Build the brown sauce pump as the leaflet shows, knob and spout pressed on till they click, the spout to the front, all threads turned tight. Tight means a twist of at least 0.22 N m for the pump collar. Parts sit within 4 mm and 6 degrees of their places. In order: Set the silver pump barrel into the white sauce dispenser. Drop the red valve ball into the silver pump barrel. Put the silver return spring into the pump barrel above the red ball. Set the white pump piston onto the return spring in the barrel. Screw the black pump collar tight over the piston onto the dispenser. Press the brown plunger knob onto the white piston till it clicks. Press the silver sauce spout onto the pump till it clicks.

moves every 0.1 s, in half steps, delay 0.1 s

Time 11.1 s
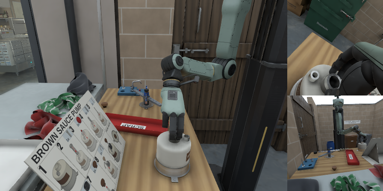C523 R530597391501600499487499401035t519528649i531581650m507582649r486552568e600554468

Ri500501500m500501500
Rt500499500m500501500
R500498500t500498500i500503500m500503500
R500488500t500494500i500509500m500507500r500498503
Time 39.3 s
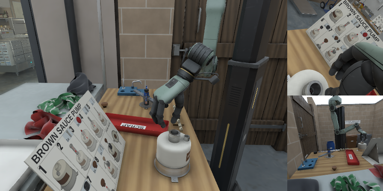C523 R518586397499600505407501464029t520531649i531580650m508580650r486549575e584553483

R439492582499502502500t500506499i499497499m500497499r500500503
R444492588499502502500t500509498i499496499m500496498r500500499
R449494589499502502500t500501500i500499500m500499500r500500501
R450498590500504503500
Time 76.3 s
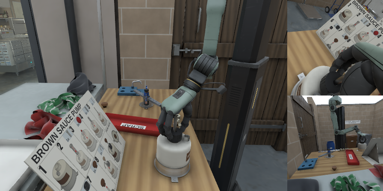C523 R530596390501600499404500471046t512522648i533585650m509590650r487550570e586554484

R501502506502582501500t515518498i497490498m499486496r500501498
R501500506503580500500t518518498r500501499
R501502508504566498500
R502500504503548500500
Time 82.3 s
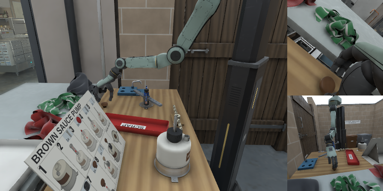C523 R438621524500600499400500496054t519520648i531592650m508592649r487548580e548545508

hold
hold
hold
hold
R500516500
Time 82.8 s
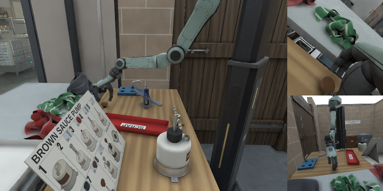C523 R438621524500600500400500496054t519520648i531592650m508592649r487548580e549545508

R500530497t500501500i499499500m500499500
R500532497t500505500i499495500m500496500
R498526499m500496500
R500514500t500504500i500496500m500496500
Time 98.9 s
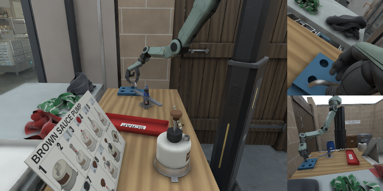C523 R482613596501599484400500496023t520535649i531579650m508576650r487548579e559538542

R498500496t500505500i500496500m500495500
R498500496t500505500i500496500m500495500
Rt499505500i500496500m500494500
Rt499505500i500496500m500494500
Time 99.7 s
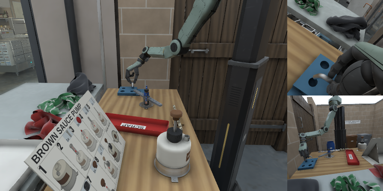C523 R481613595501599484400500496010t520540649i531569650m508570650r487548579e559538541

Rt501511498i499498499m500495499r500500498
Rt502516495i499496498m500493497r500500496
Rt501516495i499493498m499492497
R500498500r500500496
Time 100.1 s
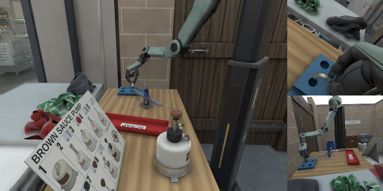C523 R481613595501599484400500496007t520543648i531569650m509569650r487548577e559538541

R500484500r500500497
R500470500m500492496r500500497
R501464498r500501497
R501462498
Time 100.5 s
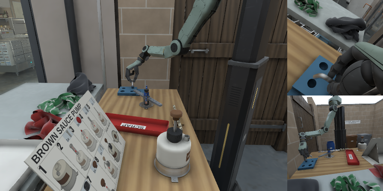C523 R481608595500599485400500496007t520543648i531569650m508568650r487549573e560539540

R502460494r500501497
R505458484500496500500
R510452463500490500500r500501497
R519444442498484499500
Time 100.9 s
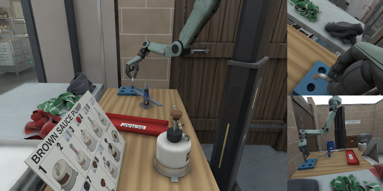C523 R482599592501599485400500494007t520542648i531569650m509568650r487550569e562542536

R525446426498480499500
R529454414498480499500r500501499
R529460407498480499500
R530464405497480500500
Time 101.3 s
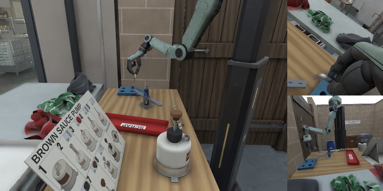C523 R488588575503599486402500480007t520542648i531569650m509568650r486551567e567547526

R530468405497478500500
R532470404498478499500
R530470403497480498500
R530472403497480498500
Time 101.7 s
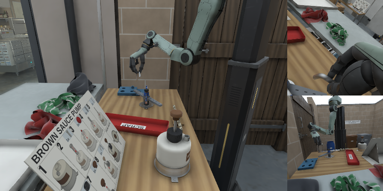C523 R495581554505599487406500465007t520542648i531569650m509568650r486551567e574551515

R530474403498478499500
R531476401497480500500
R531478401497480500500
R533478402498478499500
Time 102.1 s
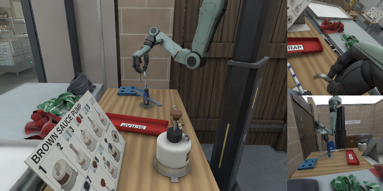C523 R502575532507599487413500451007t520543648i531569650m509568650r486551567e581554505

R533478402497480498500
R531480401497480498500
R531482401497480500500
R531482401497480500500
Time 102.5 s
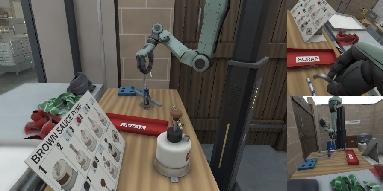C523 R509570511509599489421501438007t520543648i531569650m509568650r486551567e588555497

R531482401498480499500
R532482399498478499500t502514496m499491496
R532484399497480500500
R531486401496480499500
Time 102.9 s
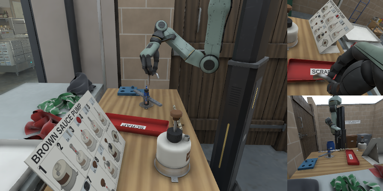C523 R516566489511599491432501427007t520542648i531569650m509568650r486551567e596554494

R530486403496480499500
R530488403497480500500
R529488404497482500500
R529488407497482500500
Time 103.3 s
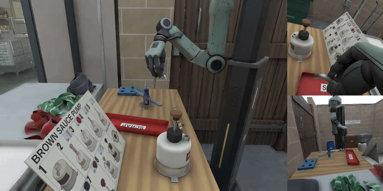C523 R523563468513599493443501418007t520542649i531569650m509568650r486551567e600554496

R529490407497482500500
R528492409496482499500
R528494409496482499500
R529494407497482500500
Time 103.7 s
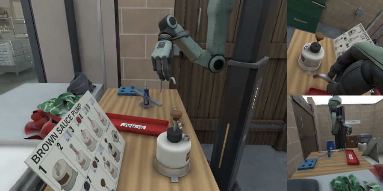C523 R529561448514599494455501411007t520542649i531569650m509568650r486551567e598554498

R529494404498482499500
R531498401498480499500
R531500398497480500500
R532502397496480499500
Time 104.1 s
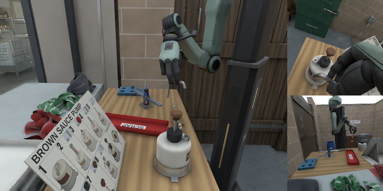C523 R536560427514599497469501405007t520542649i531569650m508568650r486551567e590555495

R532504397496480499500
R531510398497480500500
R530520403498480499500
R527536413498480499500
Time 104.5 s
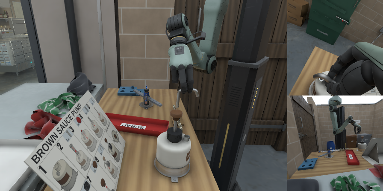C523 R543562405515599499484501401007t520542649i531569650m508568650r486551567e583554487

R523544430497482500500
R515538449496488499500
R508524469496494499500
R504512488
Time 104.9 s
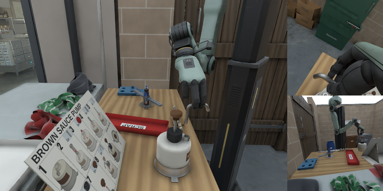C523 R548570391516599500495501400007t520542649i531569650m508568650r486551567e581553483

hold
R500502500500500500500
hold
R498504499
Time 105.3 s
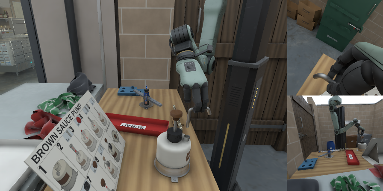C523 R548571390515599500496500400007t520542649i531569650m508568650r486551567e581553483

R498518499498498499500
R500530500500496497500
R500534500500496497500
R500532500
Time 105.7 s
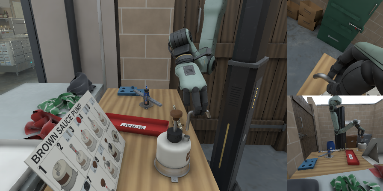C523 R548575390517599500498500400007t520542649i531569650m508568650r486551567e582553484

R500526500500498500500
R500520500
R500516500
R502514501
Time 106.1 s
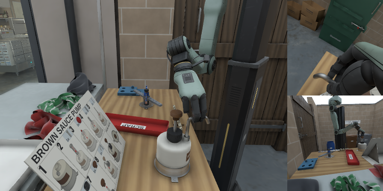C523 R548581390517598500499500400007t520542649i531569650m508568650r486551567e583554485

R500514500t500514495
R500512500
hold
hold
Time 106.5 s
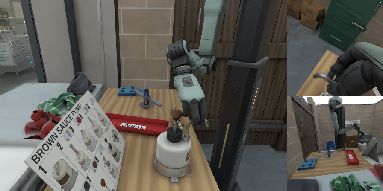C523 R548584390517599500499500400007t520542648i531568650m508568650r486551567e583554486

hold
Rt500509498i499496499m499495498
Rt500501500i500499500m500499500
R500500500501502498500t500499500i500501500m500501500
hold
Rt500500499i500501500m500501500
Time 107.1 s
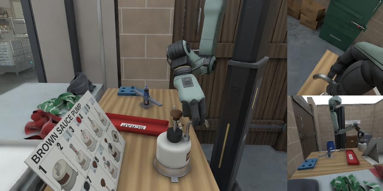C523 R548584390518598500498500400010t520540649i531570650m508569650r486551567e583554486

R500498500t500499500i500501500m500501500
R500488500499502502500t500496500i500504500m500504500
R503480500499502504500t500494500i500506500m500508500r500498505
R506480499501500508500t500496500m500506500r500497507
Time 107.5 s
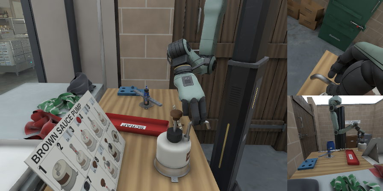C523 R548581390516599500497500400018t520536649i531573650m508573650r487551568e583554486

R507482500499500512500t500503500i500497500m500497500r500498512
R506488499499502512500t500506500
R506492499501502508500t500506500i500494500m500494500r500500505
Rt499505500i500494500m500494500
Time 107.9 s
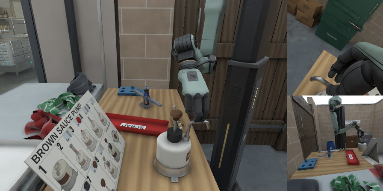C523 R549578390508600500496500400011t520540649i531570650m508570650r487549580e585554487

Rt499504500i500494500m500494500
Rt500504500i499494500m500494500
Rt500504500i499495500m500495500
Rt500505500
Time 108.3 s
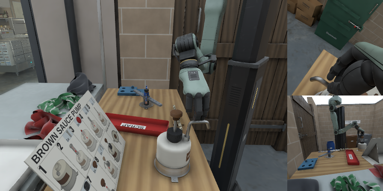C523 R549578390508600500496500400000t519545649i531563651m508563650r487548580e585554487

R500500500499500502500t500505500
Rt500501499i500499499m500499499
Rt500504498i500497498m499497498r500500499
Rt501510497i499495498m499495497r500500497
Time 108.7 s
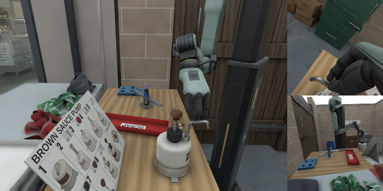C523 R549578390508600499496500400000t519548648i530561650m508561650r487548580e585554487

R500502500t502515495i498493497m499493496r500500496
R500506497501502498500t501506498i499497499m500498499r500500496
R501512496502504497500t500501500i500499500m500499500r500500497
R500514497r500500497
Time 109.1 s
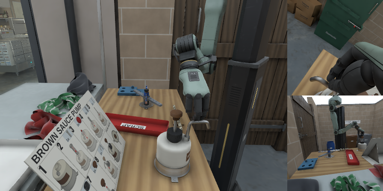C523 R549580389509600500495501400000t519549648i530561650m508561649r487549575e585554487

R497512500500500497500r500501497
R493506502498498496500
R490504503498496493500t501505498i499495499m500496499r500501500
R490506503499496492500r500500502
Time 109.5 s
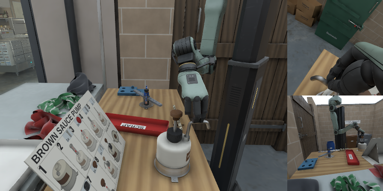C523 R548581390512599499496500400000t520549648i531561650m508561650r487549572e584554486

R490508503500500493500t500505498r500500503
R493514502501500496500
R496522502
R498526503
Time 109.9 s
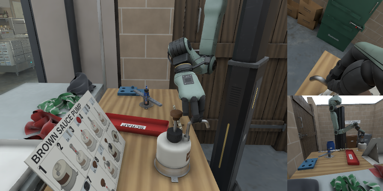C523 R547582389516599499497499400000t521548648i531559650m509561650r487549575e583554485

R496530505
R498536503
R499540504
R499542504
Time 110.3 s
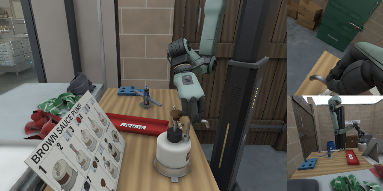C523 R547582390516599498497498400000t521548648i531560650m509562651r487550575e583554485

hold
hold
R500526503
R502512501
R503498500
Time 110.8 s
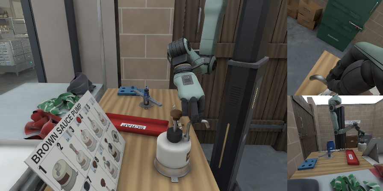C523 R547582389516599499497500400000t521548648i531560650m509562651r487550575e583554485

R502484501t499504499i499498499m499496498
R500470503t500501500i500499500m500499500
R498460503t501497500i501508502m500506500r500499502
R489448502t500493500i501509500m500509500r500499503
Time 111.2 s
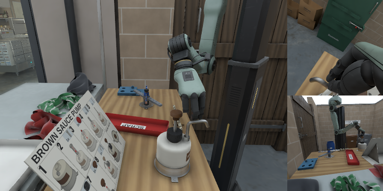C523 R547576390516599499497500400000t520548648i531561651m508561650r487549576e582554484

R480438500t500490500i500510500m500510499r500499503
R476434502t499488500i500513500m500510500r500500502
R475438504t500488500i499511499m500510500r500500502
R478450503t500488500i499510499m500511500
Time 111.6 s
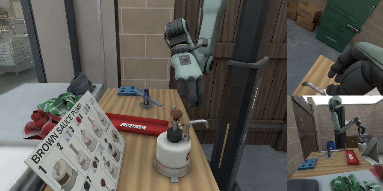C523 R542562390516599499497500400022t519534648i531576650m508575650r487548579e575552477

R484466501t500489500i500509499m500511500
R493484500t500490500i500510500m500510500
hold
R500500500t500498500
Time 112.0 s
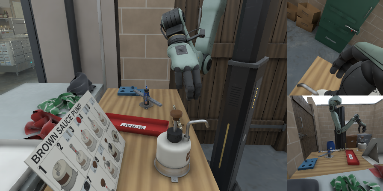C523 R540557390516599499497500400046t519522648i531587650m508587650r487548580e573551475

Rt500501500
Rt500502500
hold
hold
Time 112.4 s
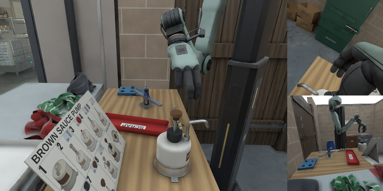C523 R540557390516599499497500400046t520523648i530588650m508588650r487548580e572551475

hold
hold
hold
hold
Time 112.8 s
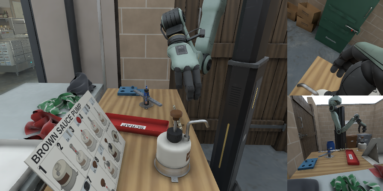C523 R540557390516599499497500400046t520523648i530588650m508588650r487548580e572551475

done
